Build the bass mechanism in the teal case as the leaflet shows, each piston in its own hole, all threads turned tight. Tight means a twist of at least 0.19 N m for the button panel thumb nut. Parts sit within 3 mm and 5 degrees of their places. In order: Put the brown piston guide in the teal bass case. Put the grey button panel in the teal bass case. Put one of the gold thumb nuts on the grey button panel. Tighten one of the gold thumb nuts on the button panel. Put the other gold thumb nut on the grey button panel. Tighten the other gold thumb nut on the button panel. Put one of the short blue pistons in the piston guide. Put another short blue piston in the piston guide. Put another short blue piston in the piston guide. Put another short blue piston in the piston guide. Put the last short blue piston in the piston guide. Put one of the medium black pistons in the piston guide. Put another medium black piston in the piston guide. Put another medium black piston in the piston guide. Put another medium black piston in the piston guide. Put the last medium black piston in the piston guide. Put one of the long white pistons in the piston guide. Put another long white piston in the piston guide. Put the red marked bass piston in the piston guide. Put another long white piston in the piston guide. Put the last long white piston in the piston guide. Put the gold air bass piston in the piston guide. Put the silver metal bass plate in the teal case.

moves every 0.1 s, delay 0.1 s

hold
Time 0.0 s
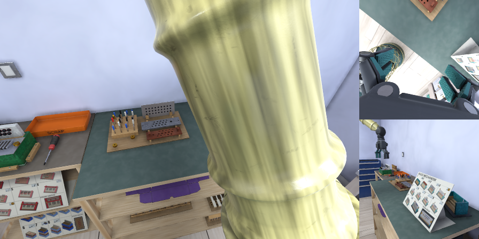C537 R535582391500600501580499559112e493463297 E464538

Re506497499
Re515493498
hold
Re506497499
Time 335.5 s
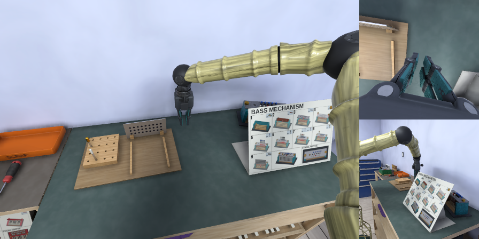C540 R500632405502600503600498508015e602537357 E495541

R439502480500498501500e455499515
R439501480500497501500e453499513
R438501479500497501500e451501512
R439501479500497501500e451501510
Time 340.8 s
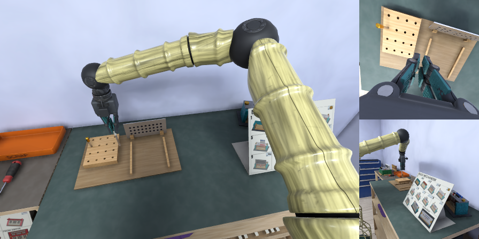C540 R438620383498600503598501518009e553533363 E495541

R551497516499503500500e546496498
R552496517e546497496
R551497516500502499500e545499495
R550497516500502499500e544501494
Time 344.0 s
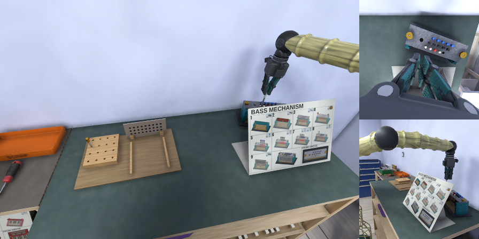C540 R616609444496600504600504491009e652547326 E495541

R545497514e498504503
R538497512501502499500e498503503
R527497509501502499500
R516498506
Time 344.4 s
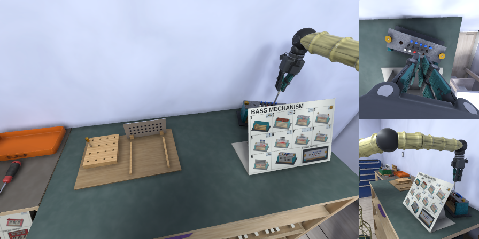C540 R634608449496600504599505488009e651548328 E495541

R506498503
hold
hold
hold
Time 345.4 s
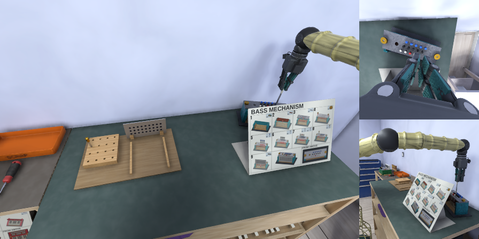C540 R635608450497600505599504488009e651548328 E495541

hold
R499504500
R499509500
R499515500
R500520500
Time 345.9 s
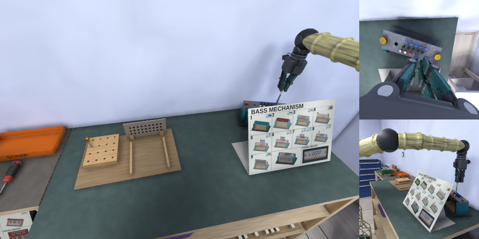C540 R635611450497600505599504488009e651549328 E495541

R500524499
R499525499e502512502
R499525499e502513502
R499525500e501511502
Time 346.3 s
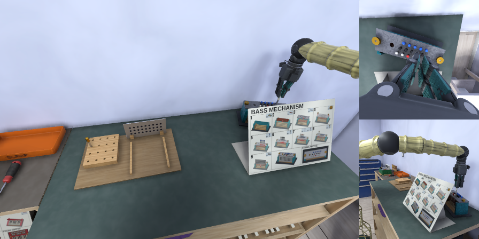C540 R635621450497600504599504488009e651554329 E495541

R499524500e500509503
R499522499e500508503
R499517499e501508501
R499511499
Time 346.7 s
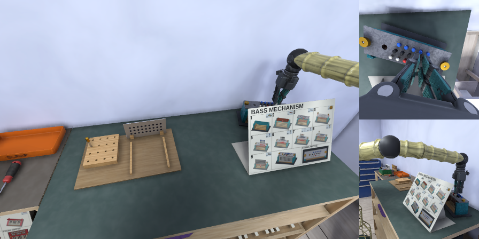C540 R635632450497600504599504488009e651558330 E495541

R499505499
R499501499500500499506
hold
hold
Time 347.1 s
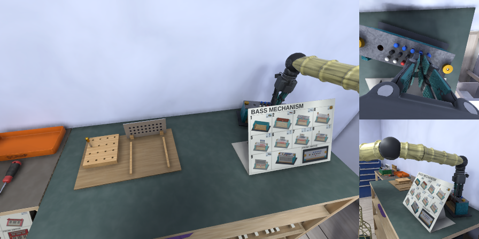C540 R635635450497600504599504488013e651558330 E495541

R500499500
hold
hold
hold
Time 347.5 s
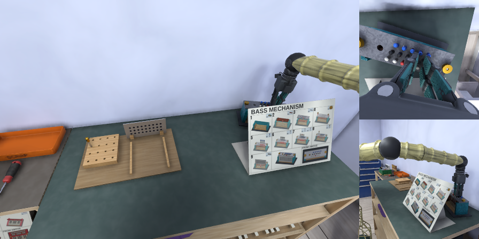C540 R635634450497600504599503488015e651558330 E495541

hold
R495494499
R488489497
R476487494500499500500
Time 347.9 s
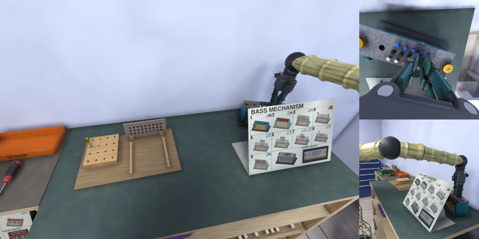C540 R633632450497600505599503488015e651557329 E495541

R463488491
R449493489500498500500e498493501
R440499487500497500500e496494503
R437501486499497500500e493495506
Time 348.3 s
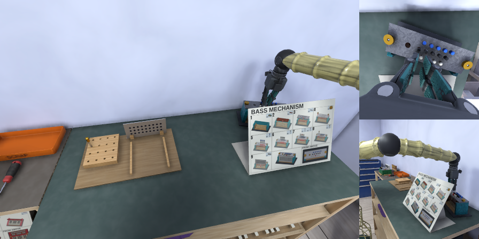C540 R616630446497600505600503491015e651554329 E495541

R437501485499498500500e490494509
R437502485500498500500e488494511
R437501486500497500503e486494512
R437501486499497500503e482494515
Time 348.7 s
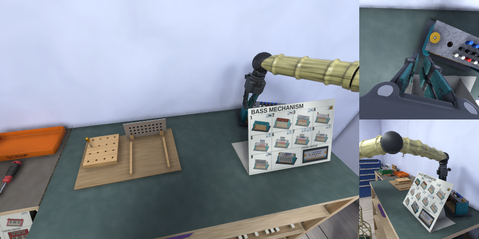C540 R585631438498600505600502495015e646550334 E495541

R436502486499498500500e480494516
R436502486500498501500e479495517
R437501486500497501500e476493518
R437501485499497500500e473493519
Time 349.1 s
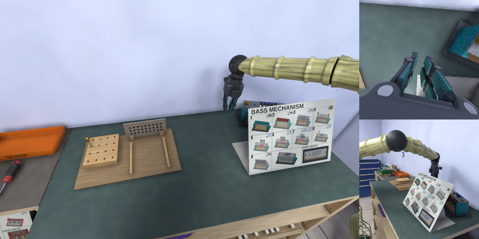C540 R558631431498600504600502499018e636547341 E495541

R437502485499497500500e471496520
R437502486500498500500e469496520
R437502486500498500500e466495520
R438501486500497500500e465495519
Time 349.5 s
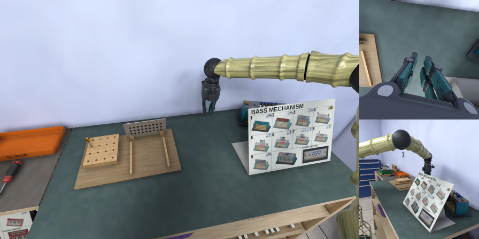C540 R530633425498600504600501502018e621545350 E495541

R437501486500497501500e462496519
R437501486500498501500e460496518
R437501485500498500500e457498518
R438501486500497500500e456499517
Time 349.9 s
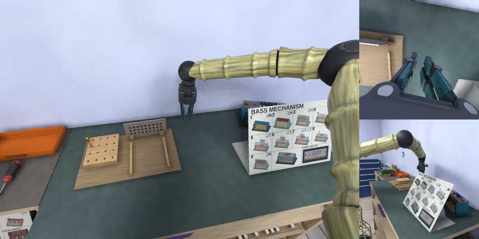C540 R503633418498600503600501506018e603543358 E495541

R438502486500497500500e454501516
R437502486500497500500e452500514
R437502485e451501512
R437501485500498501500e450502510
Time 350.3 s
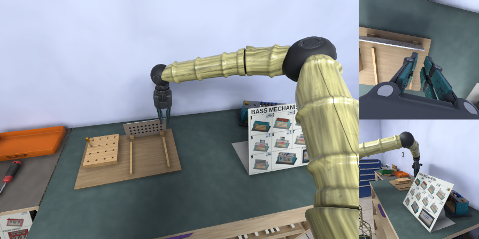C540 R475634411499600503599501510018e581543364 E495541

R438501485500497501500e449503508
R437501486500497500500e447504506
R438502486501497500503e447505504
R437503485501497501500e446506502
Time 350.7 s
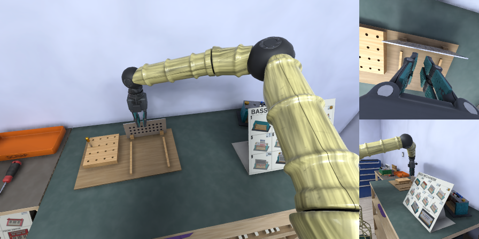C540 R451635405499600502599501514018e564544366 E495541

R437502485500498501500e445507499
R437501485500498500500e443508496
R438502486500497500500e444511494
R437502486501497501500e445511491
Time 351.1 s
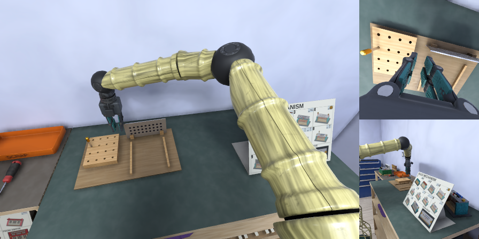C540 R420636398499600502598500518021e533549365 E495541

R439501486501498501500e445511488
R446501487501498500500e449512487
R454501489500498500500e457510486
R468501493e470507489
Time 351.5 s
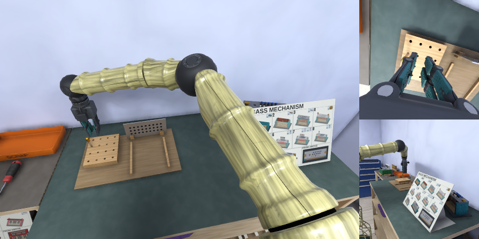C540 R399637392500600502598500521021e515553361 E495541

R481500496501499501500e483505494
R493499499
hold
R500500500
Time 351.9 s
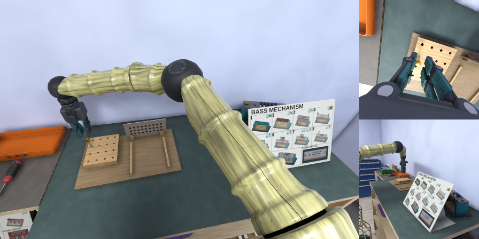C540 R391637391499600502597501522021e505556357 E495541

hold
R500500500
hold
R501500500
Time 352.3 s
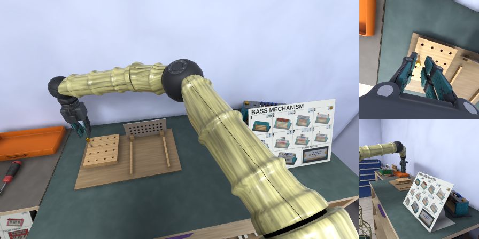C540 R391637391499600502597501522021e505556357 E495541

R502501500
hold
hold
hold
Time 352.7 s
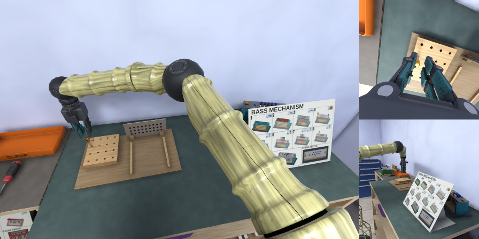C540 R392637391499600502597501522021e506556357 E495541

R499502500
R499505500
R499509501
R499510501
R499509500
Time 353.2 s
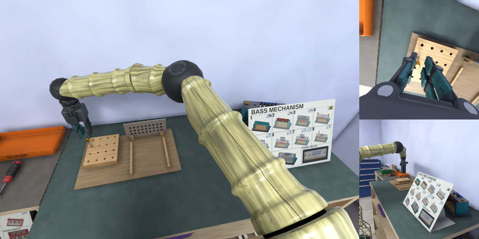C540 R391639391499600502597501522021e505557357 E495541

R500506500
hold
hold
R500500500500500500489
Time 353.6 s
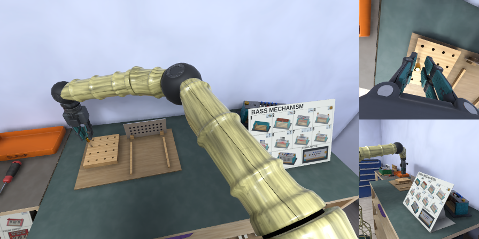C540 R391642391499600502597501522021e504558357 E495541

hold
hold
hold
hold
hold
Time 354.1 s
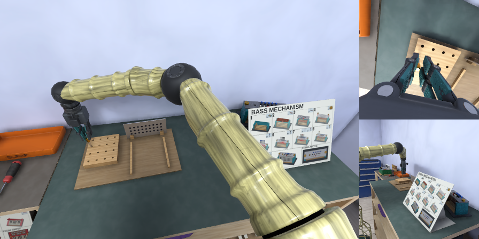C540 R391642391499600502597501522013e504558357 E495541

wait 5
R500499499
hold
hold
R500500500
R500499500
R500493500
R500485500
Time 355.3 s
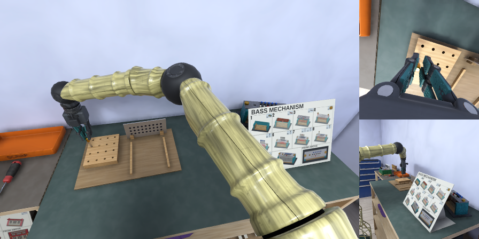C540 R391641391499600502597501522013e504558357 E495541

R502474501e505489500
R507465502e510483501
R517465505499501500500e519481504
R529470508499502500500e529480507
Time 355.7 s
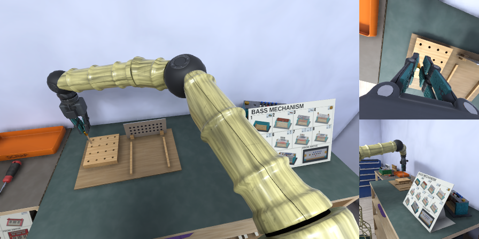C540 R395628392499600503598501522013e509550358 E495541

R541482512499502500500e540485511
R550491515499502500500e547488512
R553496516499502500500e549490511
R554497516499503500500e549491509
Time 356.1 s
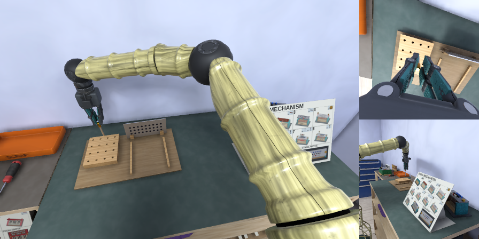C540 R415622398498600502598502519013e529544363 E495541

R554497515499503499500e548493507
R554497515499502499500e547495505
R553497516499502499500e545496503
R554498516500503499500e546495501
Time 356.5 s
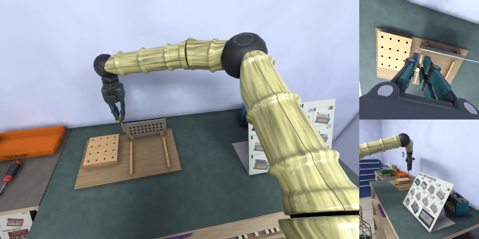C540 R438621405498600501599501515013e550541365 E495541

R553497515500503500500e546495499
R553496515499502500500e545497498
R553497516499502500500e543497496
R553497515499503499500e542499495
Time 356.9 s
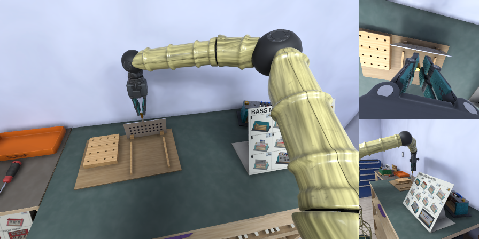C540 R459620412498600501599502512013e566540365 E495541

R553497515e541501494
R553496515500502500500e541499492
R553497515500503500500e539499491
R553496515e537499490
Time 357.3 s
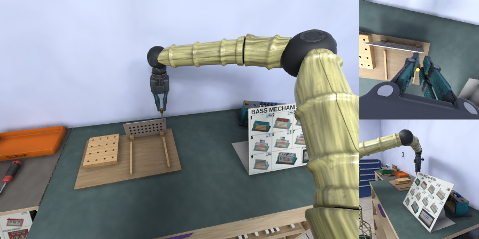C540 R485618420498600501600502507013e589539362 E495541

R553497515499502499500e536501489
R553496515499503499500e534502489
R552496515500503500500e533501488
R552496515500502500500e532503488
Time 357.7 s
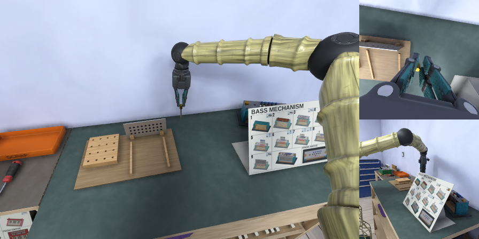C540 R508616427498600501600502504013e605540356 E495541

R552497515500502500500e530504488
R553498515500503499500e529503487
R553497515500503499500e526504488
R552496515500502500500e524504488
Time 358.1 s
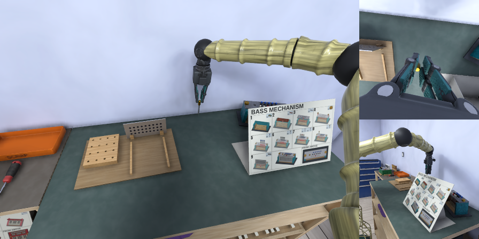C540 R529616433498600501600502500013e615541352 E495541

R553496515499502500500e523505488
R553496515500503499500e521503488
R552496515500503499500e519503489
R551496515500502500500e517504490
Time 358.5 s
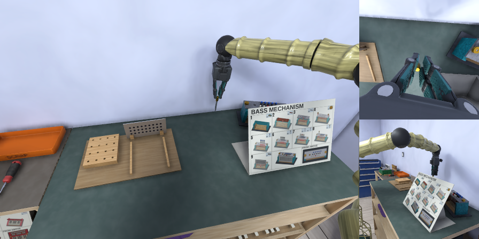C540 R552614440498600500600502497013e625543347 E495541

R552497515500502500500e516505490
R553497514500502499500e514505491
R552496514500502499500e512505493
R552496515500503500500e510504494
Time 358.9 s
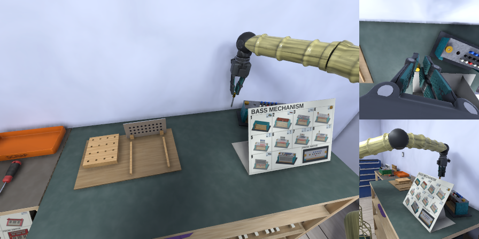C540 R578612448498600499600502493013e634546342 E495541

R552496515500503500500e508504495
R551497515500502499500e505505497
R547497514500502499500e502504499
R541497511500502499500e502505499
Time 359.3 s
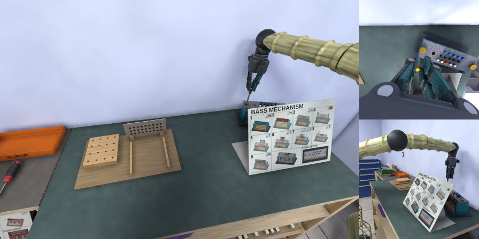C540 R599611454498600499599502490013e636548341 E495541

R528497508
R517497505501501499500
R507498502
hold
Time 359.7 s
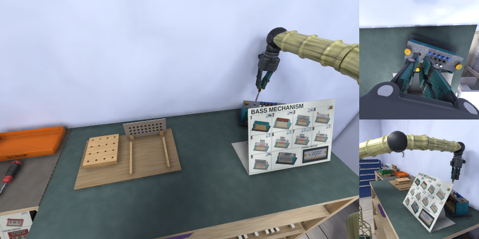C540 R610611458498600499599502488013e637549341 E495541

hold
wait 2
R498499500
hold
hold
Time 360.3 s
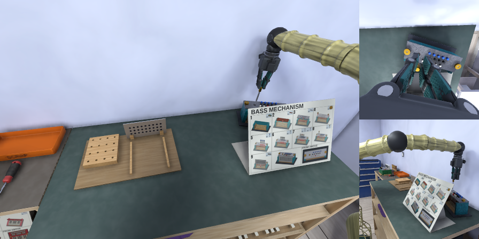C540 R610610458498600499599502488013e636549341 E495541

R499499499
hold
hold
R499503500
R499508500
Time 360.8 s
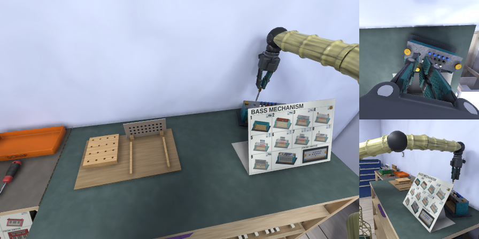C540 R610611458498600499599501488013e636549341 E495541

R500515500499500501500
R500520500
R499524500500500500500
R499524499e503513501
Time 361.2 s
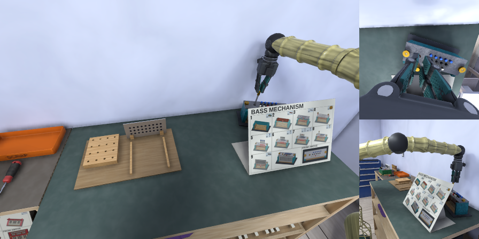C540 R610620458498600498599502488013e636552342 E495541

R499524499
R500525499
R499523500
R499521500
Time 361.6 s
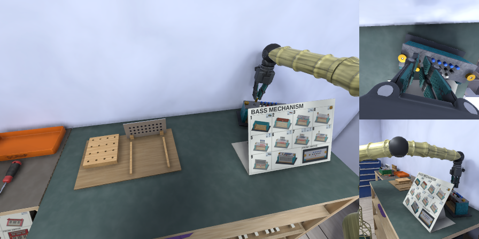C540 R610629458498600499599502488013e637556343 E495541

R499516499
R499511499
R500505499
R500501500500500500510
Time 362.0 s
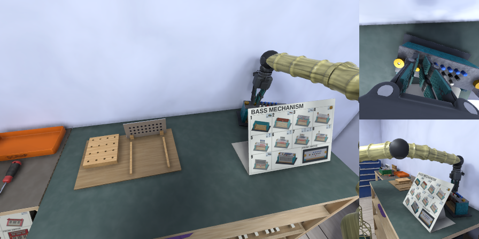C540 R610636458498600499599502488013e636559343 E495541

R499499500500500500506
hold
hold
hold
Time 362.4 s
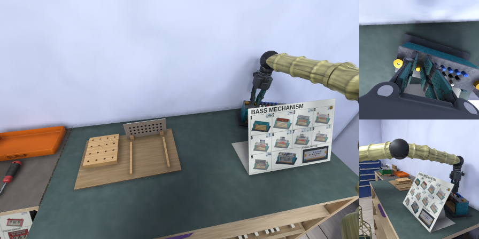C540 R610636458498600499599502488019e636559343 E495541

hold
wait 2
R497493499500499500500
R493487498500498500500
R482484495500493500500e501495498
